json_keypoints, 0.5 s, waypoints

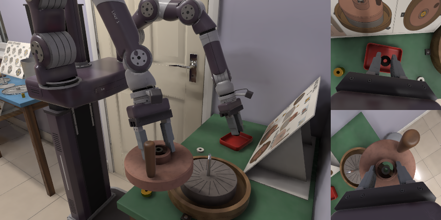R 468 -248 198, 35 -18 -92, -48 -88 -1, 56. L 565 200 62, 41 -13 -90, -31 -95 -1, 29. Base. Camera 717 -644 515, -46 79 -41, 87 49 -1
{"right": {"points": [426.1, -226.3, 308.4, 486.1, -215.1, 198.3, 449.7, -281.7, 197.9]}, "left": {"points": [515.3, 215.4, 169.8, 556.9, 176.6, 61.3, 572.3, 223.1, 61.7]}, "base": [0.0, 0.0, 0.000]}

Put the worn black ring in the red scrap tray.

{"right": {"points": [424.6, -225.2, 313.2, 482.8, -218.8, 203.3, 451.1, -276.5, 203.0]}, "left": {"points": [516.6, 217.1, 146.7, 562.7, 191.8, 38.3, 569.0, 211.0, 38.4]}}
